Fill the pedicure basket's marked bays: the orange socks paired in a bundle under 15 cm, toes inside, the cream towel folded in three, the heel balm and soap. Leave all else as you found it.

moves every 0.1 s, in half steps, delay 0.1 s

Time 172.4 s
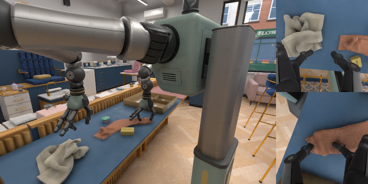C515 R513605459498600500400498492050t500468645i523602629m500535646r477602629e539496518 L433577394500600501551500586048t500534645i523399631m500468647r477399631e430484325

R502504499t500505500m500495501
R502504499t500505500m500495500
R502504499t500505500
R502504499t500505500m500495500
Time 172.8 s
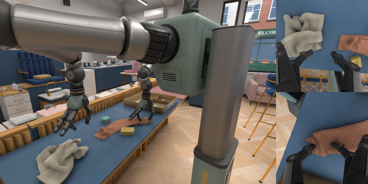C515 R512605459498600500400498492042t500472645i523602629m500532646r477602629e538496518 L433577394500600500551500586048t500534645i523399631m500468647r477399631e430484325

R500502500t500505500
R500502500t500505500
Rt500505500m500496501
R502502499t500505500m500496501
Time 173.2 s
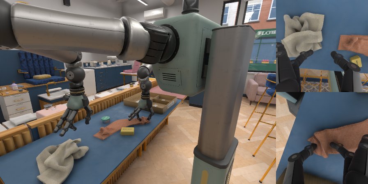C515 R511605459499600500400499492034t500477645i523602629m500529646r477602629e538496518 L433577394500600500551500586048t500534645i523399631m500468647r477399631e430484325

R500502500t500505500
R500502500t500505500m500496501
R502502499t500505500m500496501
R502502499t500505500m500496501e494496496
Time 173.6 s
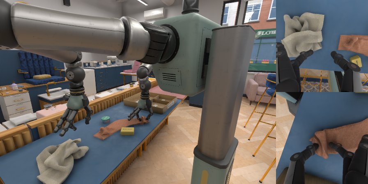C515 R510605459499600500400499492025t500483645i523602629m500526646r477602629e538496517 L433577394500600500551500586048t500534645i523399631m500468647r477399631e430484325

R502504499t500505500m500495500
R500504500t500505500m500495500
Rt500505500m500495500
R502502499t500506500
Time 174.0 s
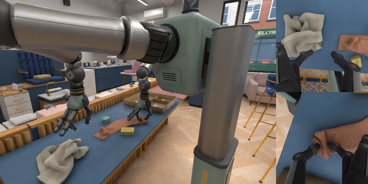C515 R509605459499600500400499492018t500487645i523602629m500522646r477602629e537495517 L433577394500600501551500586048t500534645i523399631m500468647r477399631e430484325

R500502500t500506500m500496501
R500502500t500506500m500496501
R500500500t500506500m500496501
R493486499t500506499m500495500
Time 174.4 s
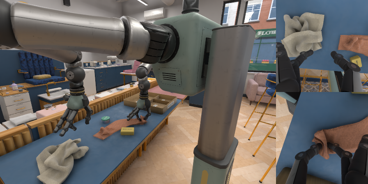C515 R509604459499600500400499492009t500492646i523602629m500519647r477602629e536495516 L433577394500600500551500586048t500534645i523399631m500468647r477399631e430484325

R484470498m500495500
R469450498500494500500m500493499
R453438496500488500500t500504499
R439440493500478500500t500502499m500497499e474450474
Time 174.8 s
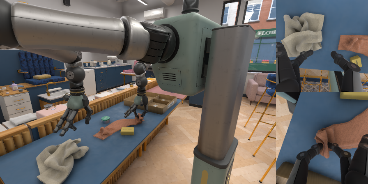C515 R503597459499600500401499489006t500495646i523602629m500518648r477602629e535491516 L433577394500600500551500586048t500534645i523399631m500468647r477399631e430484325

R432454492500470500500t500508496i500499501m500488495r500499501
R425466486502460499500t500514493i500496503m500480491r500496503
R424476480502452499500t500517491i500493506m500474488r500493506
R427492470501444502500i500493505r500493505
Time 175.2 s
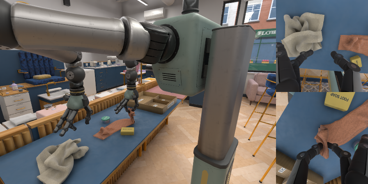C515 R485587455500600500408500460003t500496645i523599632m500517647r477599632e526481506 L433577394500600500551500586048t500534645i523399631m500468647r477399631e430484325

R431508464501436502500i500494505r500494505
R446528468501438502500i500494505r500494505e456506440
R460540478501446502500i500493504r500493504e467510453
R481542495501466502500i500494504r500494504
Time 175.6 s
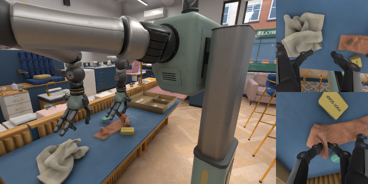C515 R473591449500600500431500427003t500496645i523593637m500517647r477593637e519481497 L433577394500600501551500586048t500534645i523399631m500468647r477399631e430484326

R498536505500486500500i500495503r500495503
R505520507i500493504r500493504
R505506502i500495503r500495503
Ri500496502r500496502
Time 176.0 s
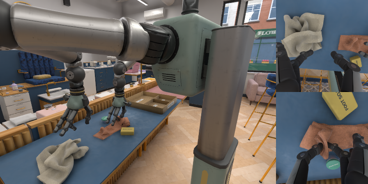C515 R471598450500600500439500420003t500496645i523585642m500517647r477585642e516485493 L433577394499600500551500586048t500534645i523399631m500468647r477399631e430485325

Ri500497501r500497501
hold
Ri500497501r500497501
Rt500512493i500501500m500478490r500501500 Lt500503500m500496500
R501498497t500497498i500510495m500491496r500510495 Lt500506500m500494500
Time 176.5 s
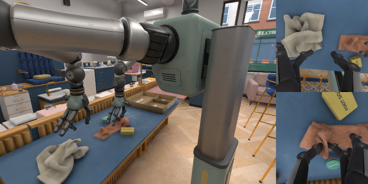C515 R471598450500600500439500421003t500496645i523581644m500517647r477581644e516485493 L433577394500600500551500586049t500534645i523399631m500467647r477399631e430485325

R500498496t500480500i500514492m500506499r500514492
R500498496t500479500i500514491m500512500r500514491 Lt500504500
R500496496t500475500i500510492m500515501r500510492
R500496496t500485500i500508493m500509501r500508493
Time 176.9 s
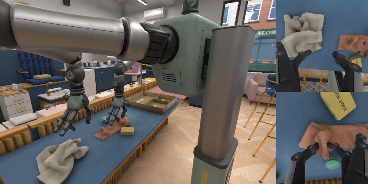C515 R471598449500600500439500421030t500478645i523597635m500525647r477597635e516485493 L433577394500600500551500586059t500539645i523399631m500462647r477399631e430485325

Rt500492500
R501498497t500498500i500506494r500506494
R500498496
R500498496
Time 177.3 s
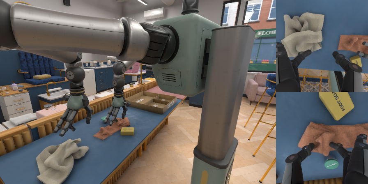C515 R470597448500600500439500421041t500470645i523597634m500528647r477597634e515485492 L433577394500600500551500586059t500539645i523399631m500462647r477399631e430485325

R500496496
R500496496
R501488497
R504470498
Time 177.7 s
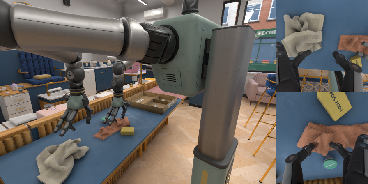C515 R470597447500600500439500421041t500470645i523598633m500528647r477598633e515485491 L433577394500600500551500586059t500539645i523399631m500462647r477399631e430485325

R507448506
R513428516
R523424534e528446532
R533436549e540450544
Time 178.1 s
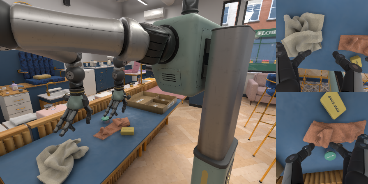C515 R472583451500600500439500421041t500470645i523598633m500528647r477598633e520476496 L433577394500600501551500586059t500539645i523399631m500462647r477399631e430484326

R539446562e550456553
R539456562e551464550
R544466564 L509498511
R556480572500496500500 L519502531
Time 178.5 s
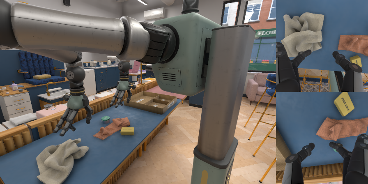C515 R480573464499600500439500421041t500470645i523598633m500528647r477598633e531467508 L434577395500600501551500586059t500539645i523399631m500462647r477399631e430484327

R566492581500494500500 L531506548
R571496587500494500500e577488555 L537508558
R571496587499494498500e582488550 L537508558
R570494585e587492548 L536508554
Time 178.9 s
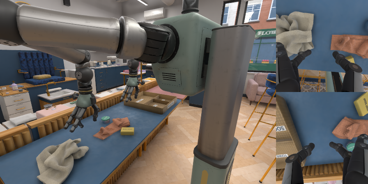C515 R493572480499600500443499418041t500470645i523598633m500528647r477598633e544465518 L439579405499600500551501586059t500539645i523399631m500462647r477399631e425481337

R572496585502496499500e589494541 L535510553
R573494587502494499500e593494537 L535516553502500499500
R570494584500494500500e590498529 L531528543
R565496577500494500500 L522538532
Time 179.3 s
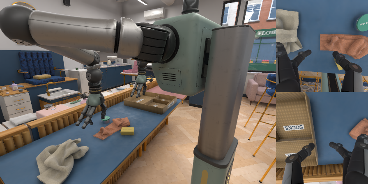C515 R510571501499600499446499416041t500470645i523598633m500528647r477598633e570463529 L447583417500600500551500586059t500539645i523399631m500462647r477399631e421481357

R555498564502496499500 L515538520
R542496550502496499500 L509534511
R528496532 L503522503
L502510499
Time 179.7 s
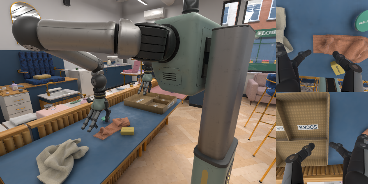C515 R519571512499600499449499414041t500470645i523598633m500528647r477598633e583465531 L449591421500600500551501586059t500539645i523399631m500462647r477399631e421485363

hold
hold
hold
hold
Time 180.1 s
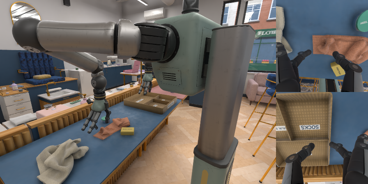C515 R519571513500600500449500414041t500470645i523598633m500528647r477598633e583464531 L449591420500600500551500586059t500539645i523399631m500462647r477399631e421485363

L507518501e499504513
L512538504
L512550504
L508552503
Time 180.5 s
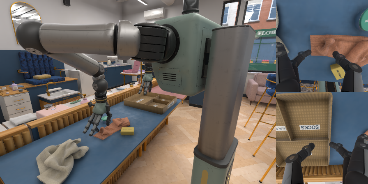C515 R520571513500600500449500414041t500470645i523598633m500528647r477598633e583465531 L450596421500600500551500586059t500539645i523399631m500462647r477399631e421487366

L504542500
L502524499
L501510497
hold
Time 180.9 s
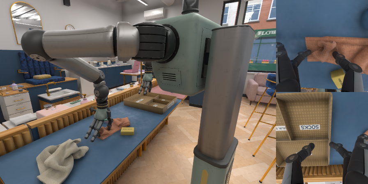C515 R520571512500600500449500414041t500470645i523598633m500528647r477598633e583465531 L451604422500600501551500586059t500539644i523399631m500462647r477399631e421492368

hold
Lt500501501
hold
Lt500499501i500498498m500501500r500498498
L501504497t500496501m500505500
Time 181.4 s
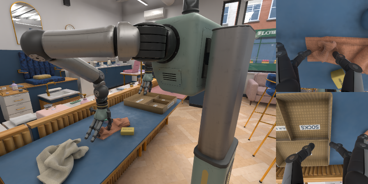C515 R520571513500600500449500414041t500470645i523598633m500528647r477598633e583465531 L451604422500600501551499586059t500539645i523399631m500462647r477399631e421492368

Lt500495500
L502504499i500498498m500505500r500498498
L502504499t500495500m500505500
L502504499t500495500m500505500
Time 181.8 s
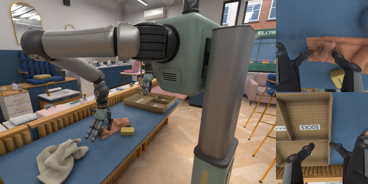C515 R520571513500600500449500414041t500470645i523598633m500528647r477598633e583465531 L451604422500600501551499586052t500537645i523400631m500466647r477400631e421492368

L502502499m500505500
L502502499t500495500m500505500
L502504499m500505500
L502504499t500495500m500505500
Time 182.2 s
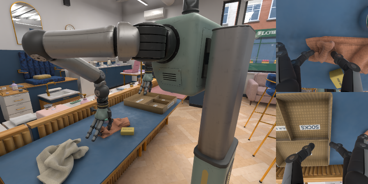C515 R520571513500600500449500414041t500470645i523598633m500528647r477598633e583465531 L451604423500600501551499586044t500534645i523400631m500472647r477400631e421492369

L502502499m500505500
L502502499t500496500m500505500
L502504499t500496500m500505500
L502502499t500496500m500505500
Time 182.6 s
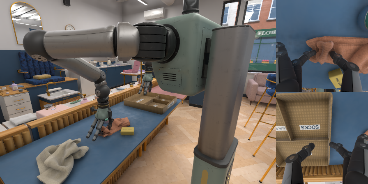C515 R520571513500600500449500414041t500470645i523598633m500528647r477598633e583465531 L452604424500600501551499586036t500531645i523400631m500477647r477400631e421492370

L502502499t500496501m500505500
L503502501t500496501m500505500
Lt500496500m500505500
L502504499t500495500m500506500
